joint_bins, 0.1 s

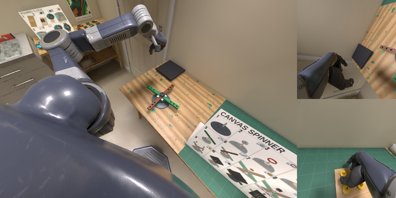R joints 74 52 -48 44 59 -48 0, 504 -646 62, 28 27 -92, 70 -71 0, 24, tips 15 20 125, 15 74 125, 6 43 75, -10 40 66, -21 39 60. L joints 62 96 -80 94 71 -63 1, 581 318 331, 20 37 -91, -89 46 -1, 30, tips 15 -16 124, 15 -77 125, 6 -44 74, -10 -40 66, -21 -39 60. Torso joints 630. Base. Head 34 57. Camera 91 39 677, 45 30 -84, 56 -83 0

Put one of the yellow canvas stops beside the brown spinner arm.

126 127 130 122 130 131 123 63 128 128 128 128 128 128 128 128 128 128 128 128 128 128 128 128 128 128 128 128 128 128 79 128 128 128 128 128 128 128 128 128 128 128 128 128 128 128 128 128 128 128 128 128
